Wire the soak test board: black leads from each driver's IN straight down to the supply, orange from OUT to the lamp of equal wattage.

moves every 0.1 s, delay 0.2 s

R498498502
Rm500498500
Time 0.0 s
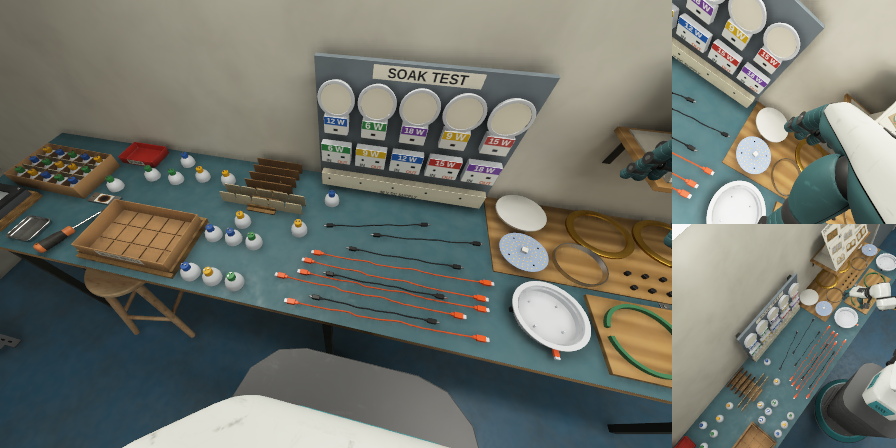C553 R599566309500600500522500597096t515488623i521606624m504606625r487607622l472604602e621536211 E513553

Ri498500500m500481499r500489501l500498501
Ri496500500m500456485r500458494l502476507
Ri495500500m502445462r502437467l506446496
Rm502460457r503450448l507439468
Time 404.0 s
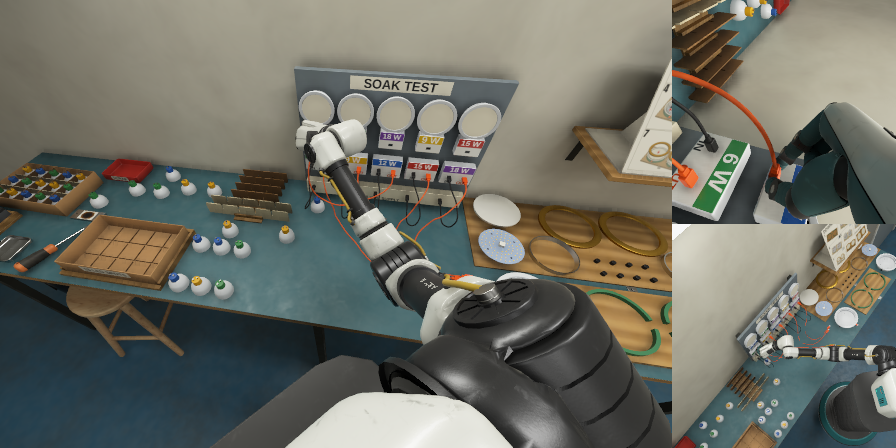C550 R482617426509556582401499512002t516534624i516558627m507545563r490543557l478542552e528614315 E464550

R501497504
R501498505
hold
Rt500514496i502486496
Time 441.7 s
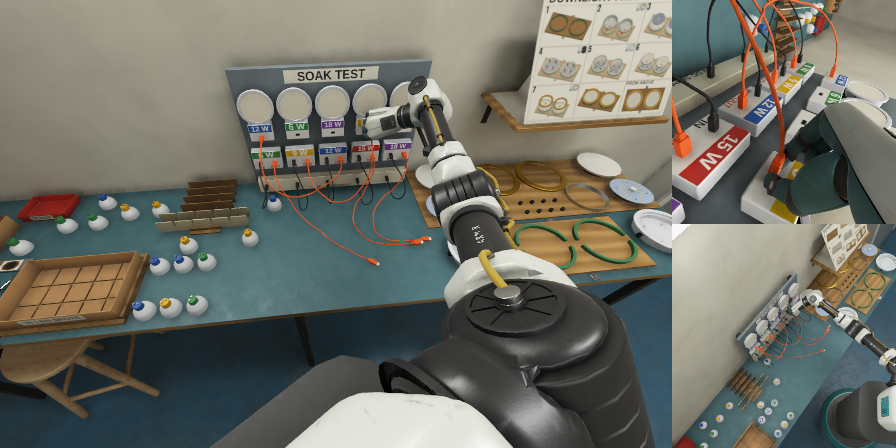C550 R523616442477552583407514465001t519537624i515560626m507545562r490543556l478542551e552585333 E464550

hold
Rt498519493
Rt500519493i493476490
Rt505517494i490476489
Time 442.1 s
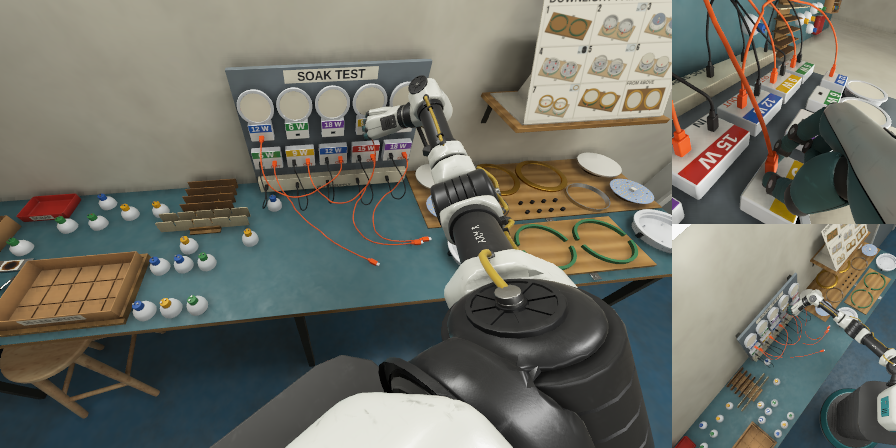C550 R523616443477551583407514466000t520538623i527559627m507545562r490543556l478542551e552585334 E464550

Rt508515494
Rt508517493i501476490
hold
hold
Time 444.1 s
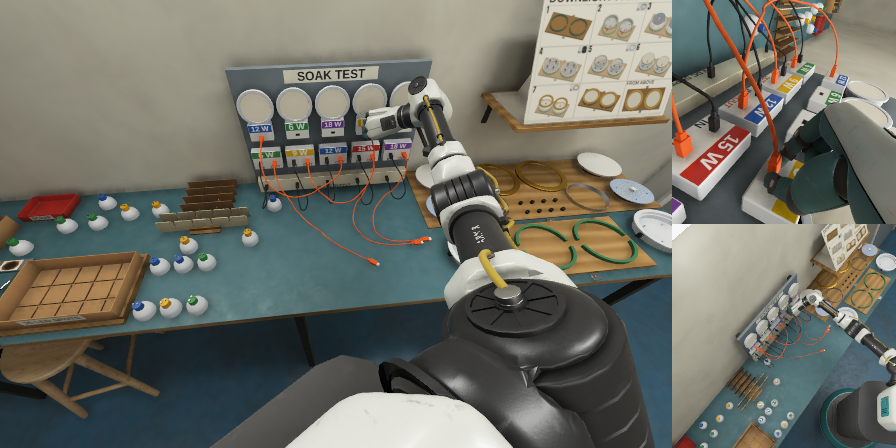C550 R523616442477552582407514465000t521538624i515560626m507545562r490543556l478542551e552585333 E464550

hold
Rt499518493i503478492
hold
hold
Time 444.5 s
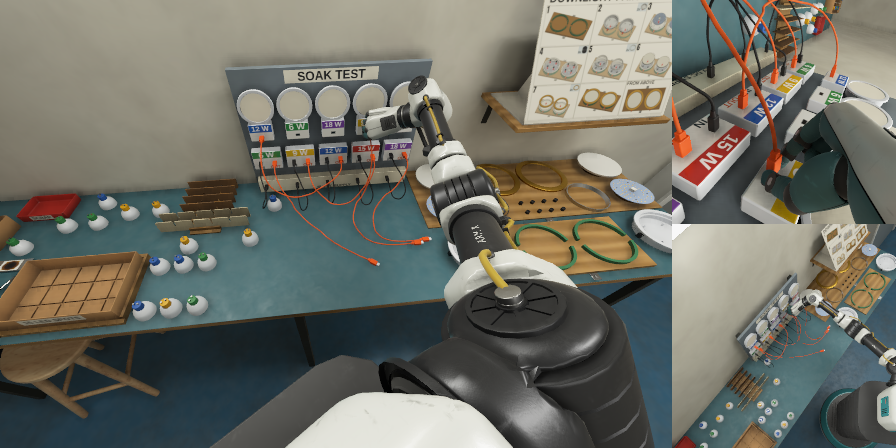C550 R523616443477552583407514465000t523538623i516560626m507545562r490543556l478542551e552585333 E464550

Rt498518493i501476490
hold
hold
hold
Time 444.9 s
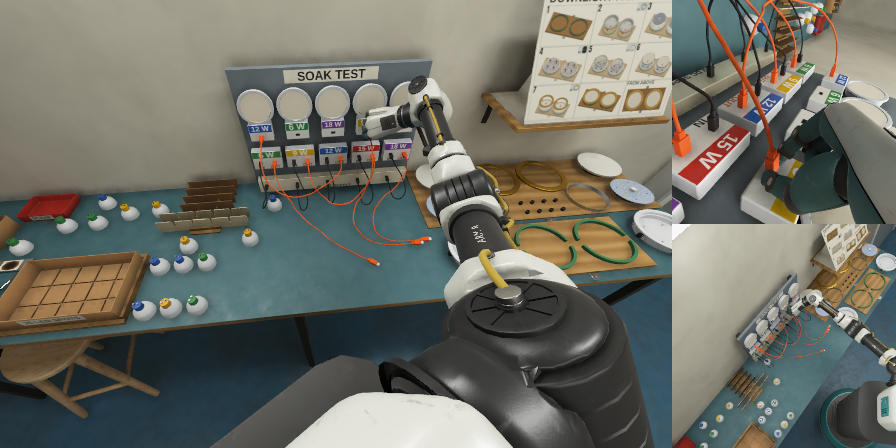C550 R523616443477551583407514465000t523538624i520561627m507545562r490543556l478542551e552585333 E464550

hold
hold
R498498502501500494500t501521491i499473488
R498498504501500490500t501523490i499471487
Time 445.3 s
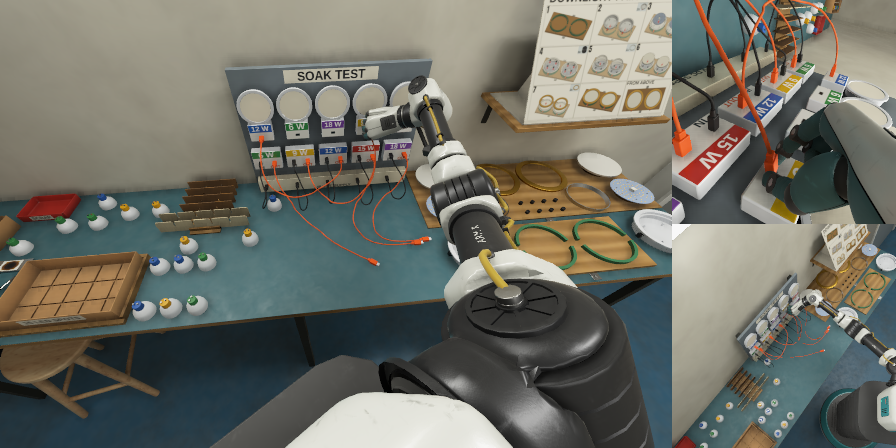C550 R523616443477551583407514466000t521538624i522560627m507545562r490543556l478542551e552585333 E464550

R498498506501500492500
R498498507i505473488
R499499506501501499500t497521491
hold
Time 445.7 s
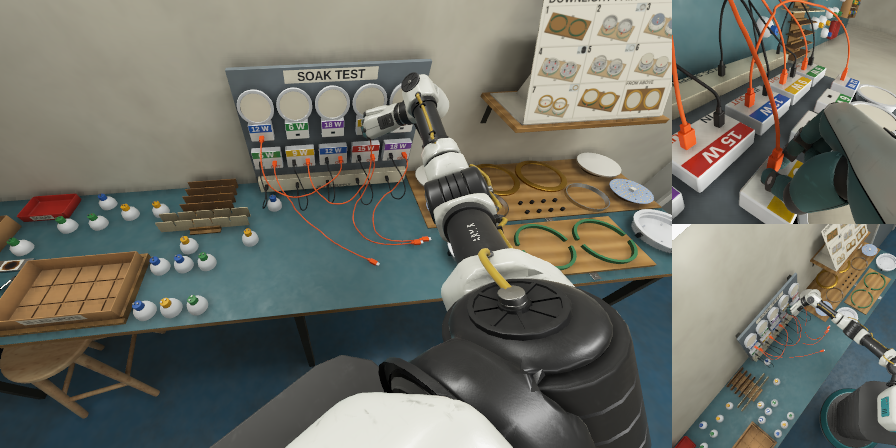C550 R523616444481553583409522465000t524540623i515560626m507545562r490543556l478542551e549584335 E464550

hold
hold
R499499503501501498500t496525488i507467484
R499499501501501496500t496526487i507466483
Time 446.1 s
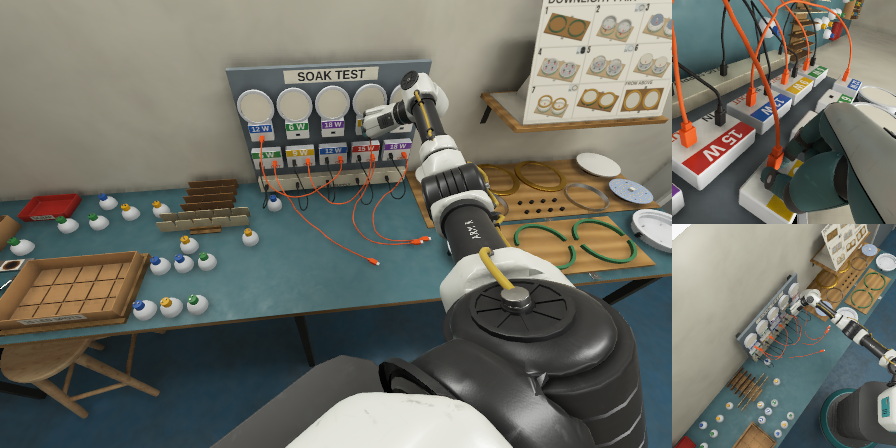C550 R523616444481553583409523465000t525540623i515561626m507545562r490543556l478542551e548583336 E464550

R499499505501502496500i507465482
R498499510t495526488i507466483
Rt495526487i507465482
R499499510502501500500
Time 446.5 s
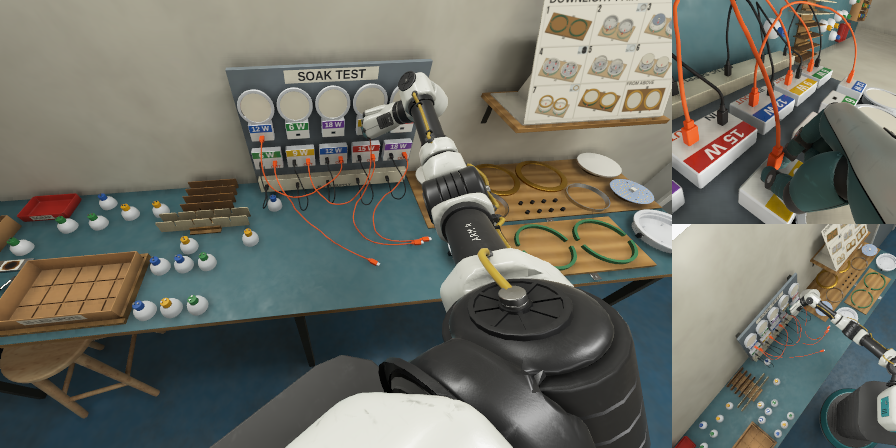C550 R523616444483554583410526465000t525541623i515561626m507545562r490543556l478542551e548584335 E464550

hold
hold
R500499507
R500499504
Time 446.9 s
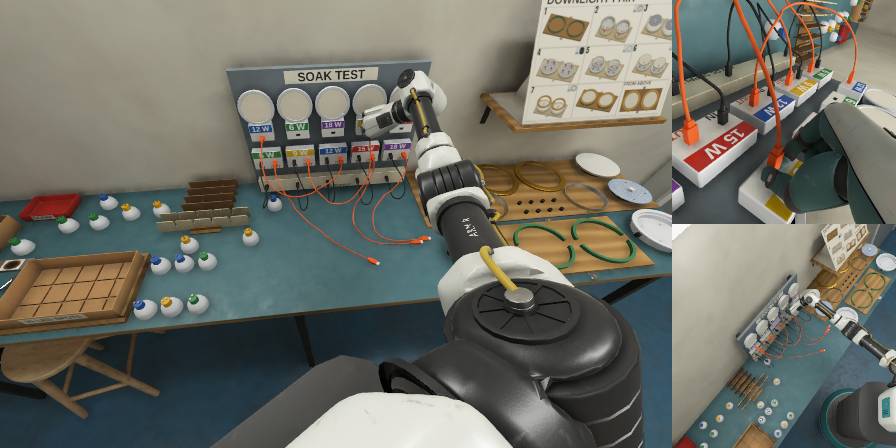C550 R523616445483554583411527464000t525541623i515561626m507545562r490543556l478542551e546582338 E464550

R500499508
R499499511
hold
hold
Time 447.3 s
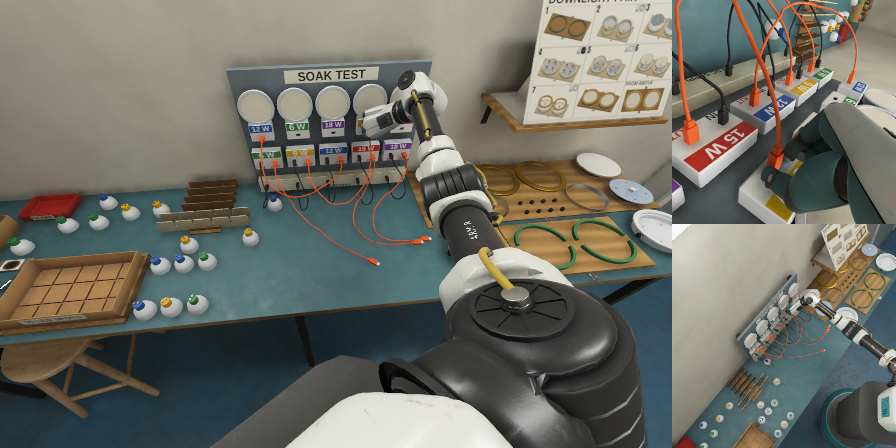C550 R523616444483554583410526464000t525541622i515561626m507545562r490543556l478542551e547583337 E464550

hold
R501499504t494522490i506468485
R501499497t494519492i506471487
R501499494t494517493i505472489
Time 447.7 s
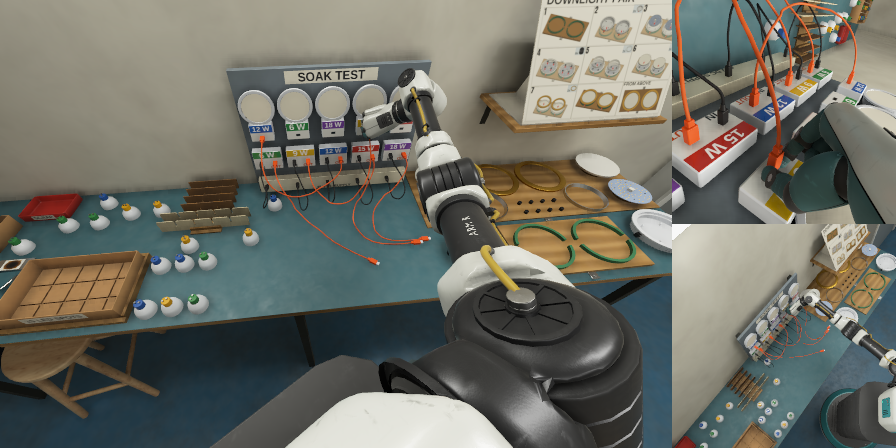C550 R523616446483554582411526464000t525541622i515561626m507545562r490543556l478542551e545581339 E464550

R500499493t494516494i505474490
R499498493500503504500t495516494i504476491
R498498492499505507500t496516494i504477491
R498498491498506509500t497511496i503484495
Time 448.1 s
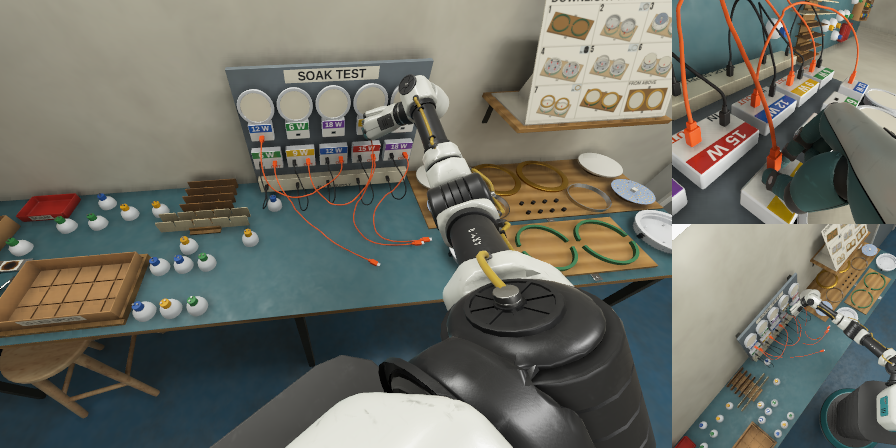C550 R524616442484553583410527466000t522539623i515561627m507545562r490543556l478542551e551587332 E464550

R498498492499506509500t497506498i502489497
R499498495
R499498497500501502500t498508497m500500501
Rt499509497i501490497
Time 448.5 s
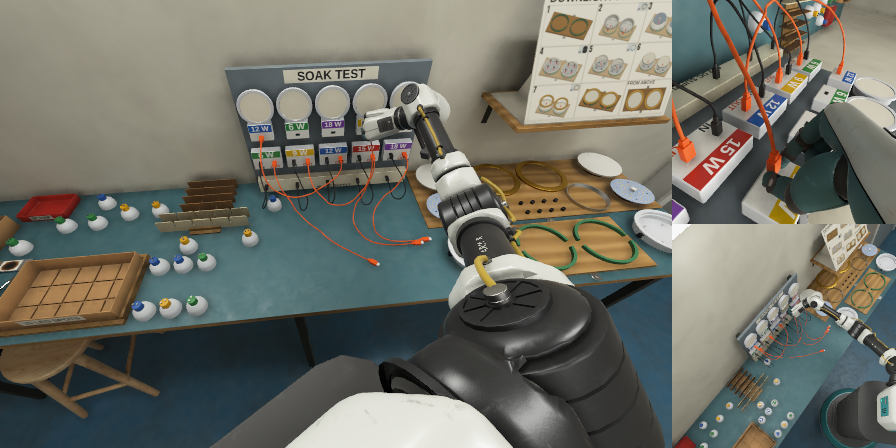C550 R523616440484553584405516472001t521537624i515561627m507545562r490543556l478542551e557590328 E464550

hold
hold
hold
hold
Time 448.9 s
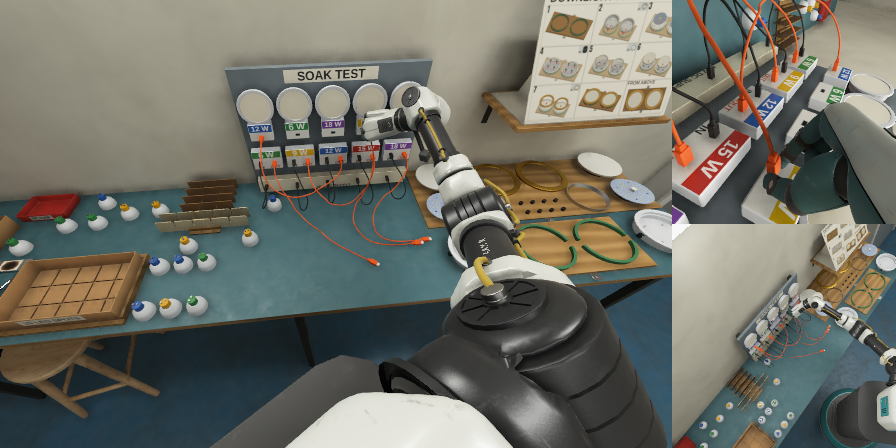C550 R523616439484553584405514473001t520537624i515561627m507545563r490543556l478542551e558591328 E464550

hold
hold
hold
hold
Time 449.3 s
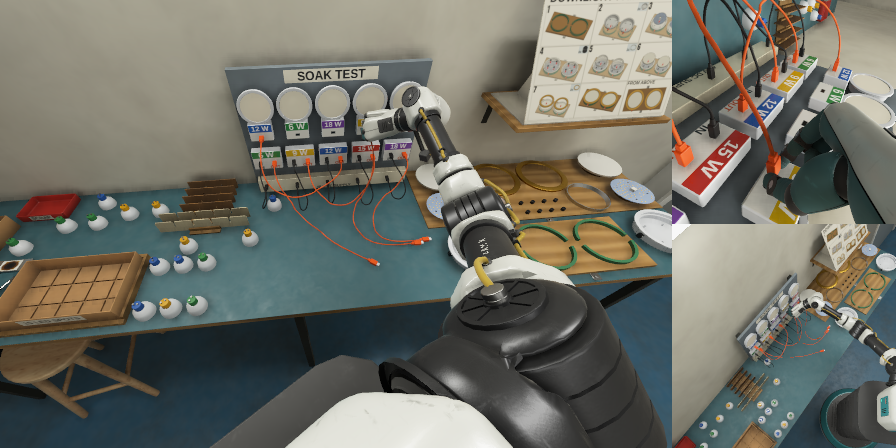C550 R523616439484553584405514473001t520537624i515561627m507545563r490543556l478542551e558591328 E464550

hold
R499498500497502500500
R499497501494504500500
R498496502493505500500t500510497
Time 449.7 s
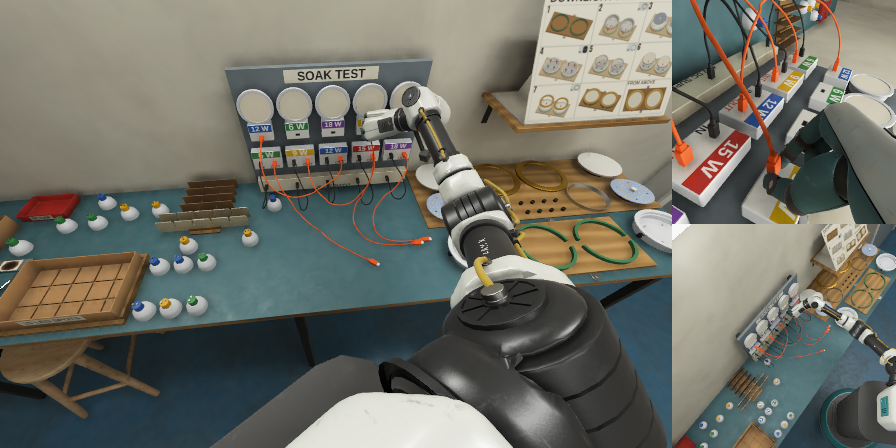C550 R523616439484553584405514473001t520537624i515561627m507545563r490543556l478542551e558591328 E464550

R499497502494505500500
R499497502496503500500
R499497502
R499497503
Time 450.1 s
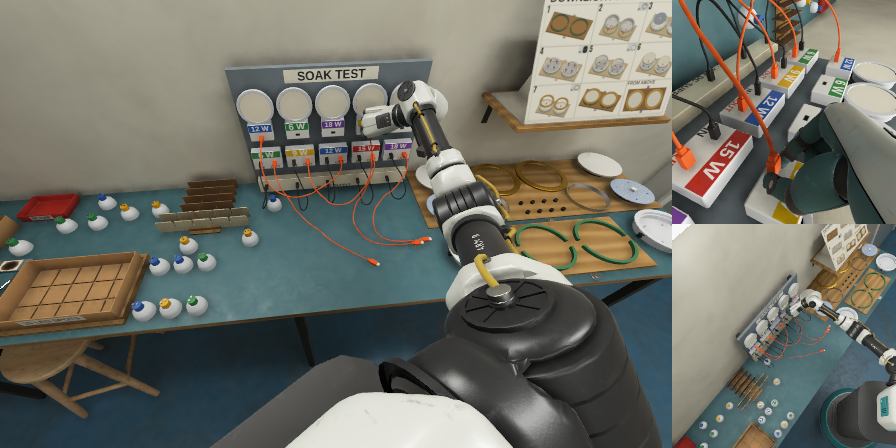C550 R523616441489560579403512478001t520537624i515561627m507545563r490543556l478542551e553589330 E464550

R499498504
Rt500510496i502488496
R499498502t500513495i502486495
Rt501515495i502484495
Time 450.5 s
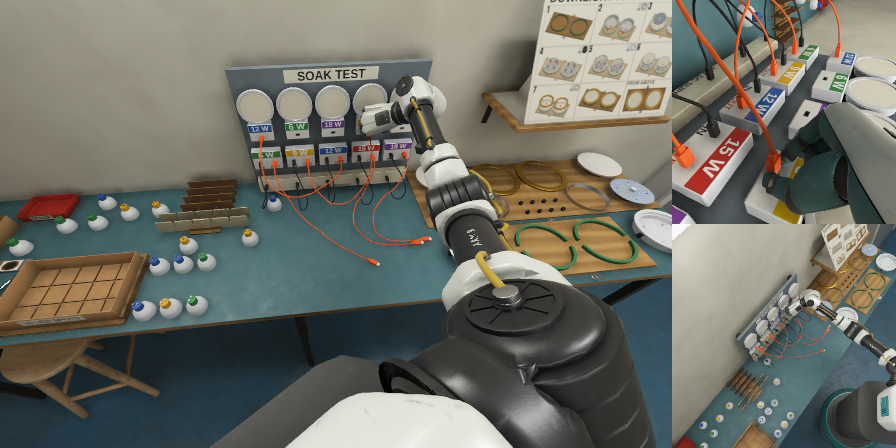C550 R523616443490561578403511479001t521537624i515561627m507545563r490543556l478542551e550587333 E464550

Rt501516494i503482494
Rt500518493i503481493
Rt499519492i504479492
hold
